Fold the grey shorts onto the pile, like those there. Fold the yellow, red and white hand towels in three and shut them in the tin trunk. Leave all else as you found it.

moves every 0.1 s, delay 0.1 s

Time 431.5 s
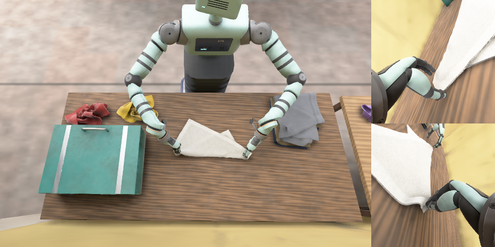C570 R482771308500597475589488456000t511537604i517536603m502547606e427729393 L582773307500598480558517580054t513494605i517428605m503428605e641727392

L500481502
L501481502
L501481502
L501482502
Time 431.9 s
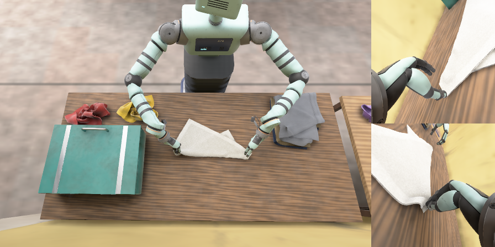C570 R482771308500597475589488456000t511537604i517536603m502547606e427729393 L582765307500598479558517580054t513494605i517428605m503428605e642723392

L500489501
L500495501
hold
hold
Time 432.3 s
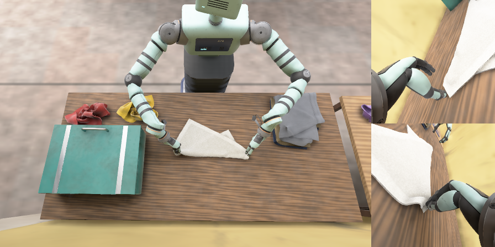C570 R482771308500597475589488456000t511537604i517536603m502547606e427729393 L583762307500598480558517580054t513494605i517428605m503428605e643721392

L491497505t500497500i500504501m500503501
L482496509501500500500t500495500i500506501m500505501
L475495512502500500500m500505500
L471494514502500500500t500496500i500504500m500506500
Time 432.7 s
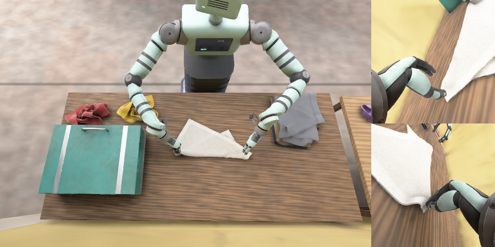C570 R482771308500597475589488456000t511537604i517536603m502547606e427729393 L576762311500598481558515580046t513490605i517432606m503432606e641722390

L469494514502500500500t500496500i500504500
L469495515502500500500t500496500m500503500
L470496515502500500500i500503499
L470496515503500500500t501488498i500509498m500505498
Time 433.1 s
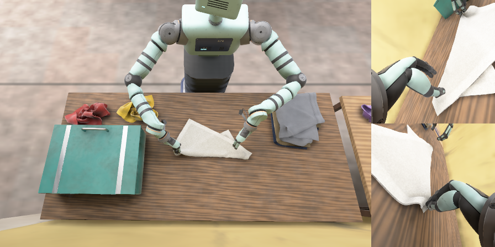C570 R482771308500597475589488456000t511537604i517536603m502547606e427729393 L562760317500599484558513581038t513486605i517436606m504436606e636723386

L470496515t500498500i500502500m500501500
L470496516502501500500t500501500i500498500
L471497516503501500500
L471498515503500500500m500499500
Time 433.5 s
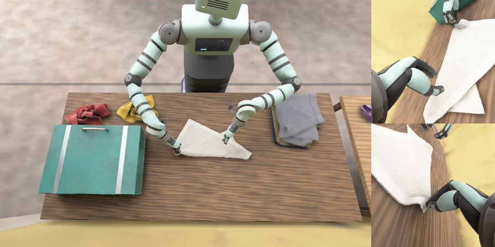C570 R482771308500597475589488456000t511537604i517536603m502547606e427729393 L551759323500599487558510581033t513483604i517438605m503437605e630723383

L471498515502500500500
L471498516502500500500e480499489
L472498516502500500500
L472498515502500500500
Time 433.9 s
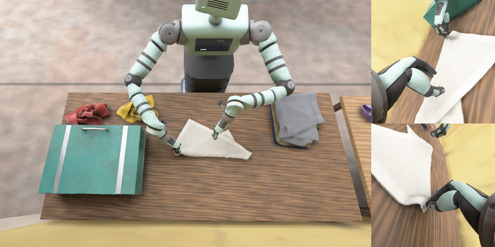C570 R482771308500597475589488456000t511537604i517536603m502547606e427730393 L536759330501600491558507581036t513485605i517437605m503437605e620723377

L472498516502500501500
L472498516502500501500
L471500517502499500500
L469502518502498500500
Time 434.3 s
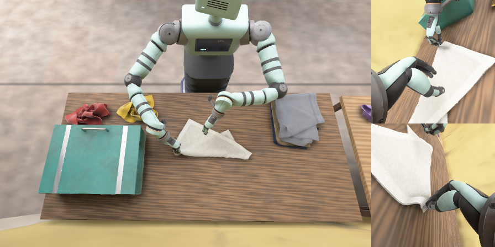C570 R482771308500597475589488456000t511537604i517536603m502547606e427729393 L523759337501600495557504582036t513485605i517437605m503437605e609724374

L467504520502498500500
L466508521502498500500
L468510520
L471512518501498501500
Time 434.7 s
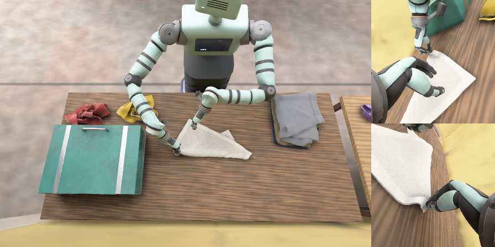C570 R482771308500597475589488456000t511537604i517536603m502547606e427729393 L509763345501600497555502583036t513485605i517437605m503437605e596726373

L477514515502498501500
L484516512502498500500
L492518507
L497519503
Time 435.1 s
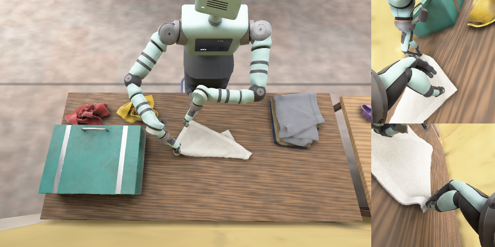C570 R482771308500597475589488456000t511537604i517536603m502547606e427729392 L501771350501600500552500585036t513485605i517437605m503437605e587731375

L500518501
L501515501
L502508501
hold
